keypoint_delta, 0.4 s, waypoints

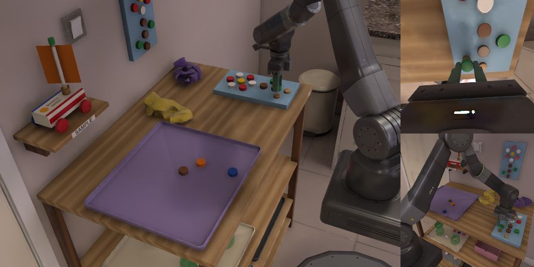R 240 840 1356, 0 100 -1, 45 0 89, 29. Base. Camera 1750, -3 61 79, 100 6 0

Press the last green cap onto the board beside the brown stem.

R499502499513501525488500474 B500500500
